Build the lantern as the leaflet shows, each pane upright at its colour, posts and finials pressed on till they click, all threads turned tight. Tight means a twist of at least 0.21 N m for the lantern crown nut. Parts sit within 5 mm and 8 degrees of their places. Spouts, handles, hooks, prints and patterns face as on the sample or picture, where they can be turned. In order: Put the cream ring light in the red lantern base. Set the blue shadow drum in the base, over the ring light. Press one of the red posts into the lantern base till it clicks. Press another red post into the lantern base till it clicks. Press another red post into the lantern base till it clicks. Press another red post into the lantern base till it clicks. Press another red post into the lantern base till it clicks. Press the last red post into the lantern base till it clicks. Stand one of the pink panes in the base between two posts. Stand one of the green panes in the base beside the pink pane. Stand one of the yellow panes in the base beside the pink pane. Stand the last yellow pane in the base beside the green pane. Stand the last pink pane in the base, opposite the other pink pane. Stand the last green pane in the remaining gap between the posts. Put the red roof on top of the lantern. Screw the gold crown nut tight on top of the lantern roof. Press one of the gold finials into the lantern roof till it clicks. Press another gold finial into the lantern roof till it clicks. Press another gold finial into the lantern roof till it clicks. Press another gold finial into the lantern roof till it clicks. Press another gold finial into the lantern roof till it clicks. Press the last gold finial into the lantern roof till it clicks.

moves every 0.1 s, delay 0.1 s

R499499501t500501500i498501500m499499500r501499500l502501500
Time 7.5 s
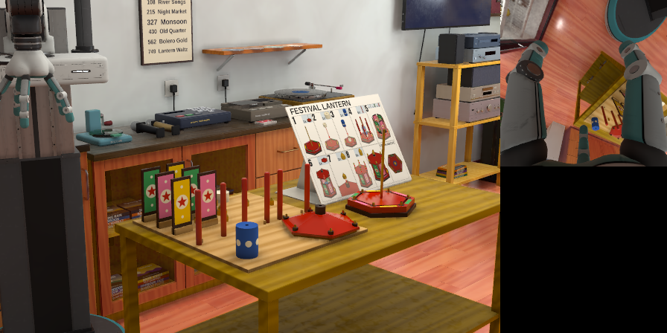C514 R373569642500600500592500539158t500410647i585472647m553573647r447573647l415472647e346452725

Rt500508501i492503502m495493502r505493502l508503502
Rt500530506i474509506m493491502r507491502l526509506
Rt500543506i474508505m493490502r507490502l526508505
Rt500543502i474508503m494491501r506491501l526508503
Rt500543495i479507500m494492500r506492500l526508500
Rt500531492i483506498m494492499r506492499l526508497
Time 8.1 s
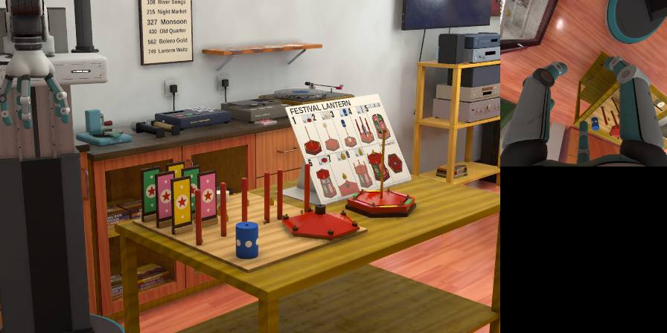C514 R373568642500600500592500539111t500458652i555482652m544560649r456560649l445482652e346452725

Rt500518495i487504497m495493499r505493499l522507496
Rt500506498i490503496m495493498r505493498l516505495
Ri492502496m496494498r504494498
Rm497496499r503496499
hold
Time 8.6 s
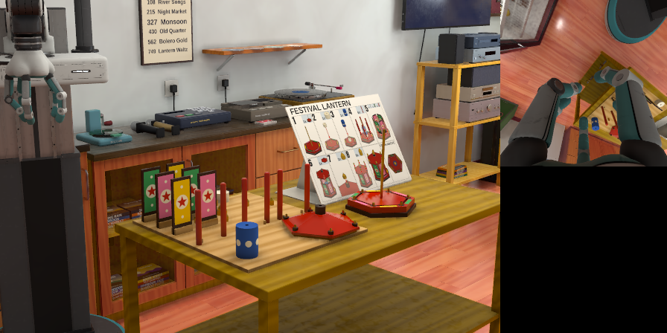C514 R373568642500600500592500539077t500482646i537488647m536549647r464549647l472491647e346452725

hold
hold
hold
R498499501
R498498501
R498498501
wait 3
B500502501
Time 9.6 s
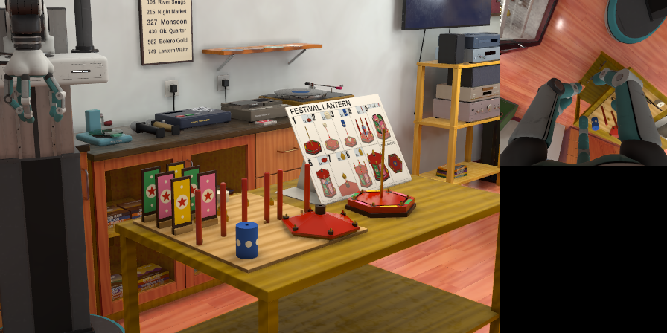C514 R373568642500600500592500539075t500482646i535488647m535548647r465548647l473491647e346452725

B501508503
B502516505
B504524508
B505531511
B505538514
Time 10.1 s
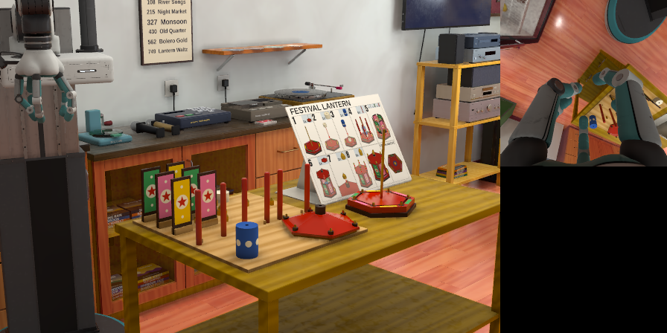C514 R383568645500600500591500541075t500482646i535488647m535548647r465548647l473491647e358452728

B505545516
B506551518
B507556520
B508560521
B508563522
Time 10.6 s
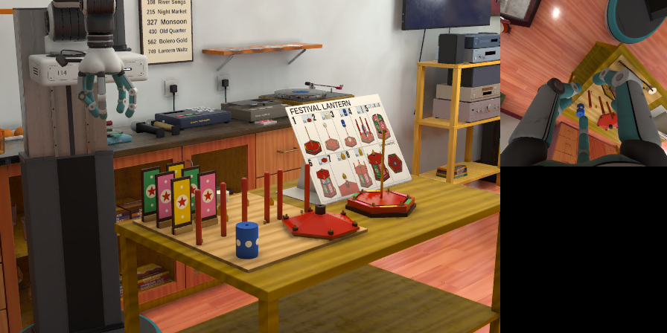C514 R419568657500600500588500547075t500482646i535488647m535548647r465548647l473491647e390452739

B508566523
R499499502 B508568524
B508569525
B508569525
B509568524
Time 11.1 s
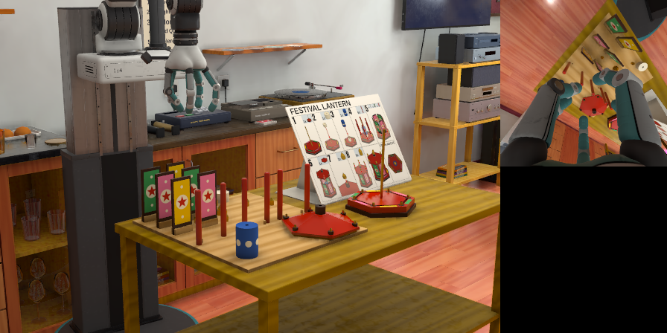C514 R468568678500600500584500555075t500482646i535488647m535548647r465548647l473491647e431452757

B509567524
B508564523
B507560521
B507556520
B506551518
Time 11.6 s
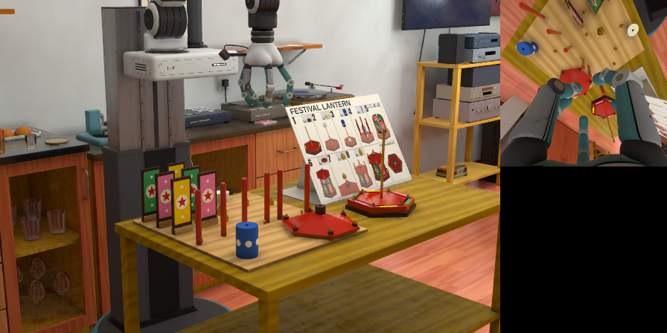C514 R512568702499600500578500562075t500482646i535488647m535548647r465548647l473491647e467452777

B506545516
B505539514
B504532512
B503525509
B503517506
